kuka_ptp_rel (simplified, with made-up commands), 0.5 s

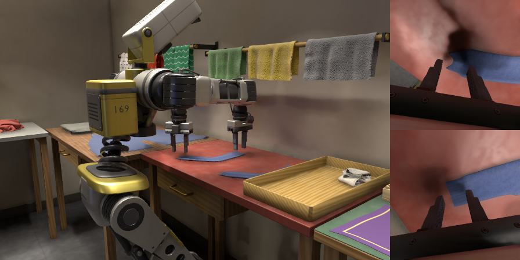R joints 86 -7 -101 46 -86 80 -38, 526 51 801, 0 0 -100, -100 -2 0, 39. L joints 76 54 -94 138 -106 86 -61, 284 169 800, 0 0 -100, 57 -82 0, 45. Torso joints 327. Base. Camera -410 -961 1130, 56 81 -18, 82 -57 -2

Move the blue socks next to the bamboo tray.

R: PTP_REL {A1 -0.55, A2 -1.46, A3 0.02, A4 -2.69, A5 0.23, A6 0.36, A7 -1.15}
L: PTP_REL {A1 -0.41, A2 0.39, A3 -0.18, A4 -0.03, A5 -0.47, A6 -0.53, A7 -0.36}
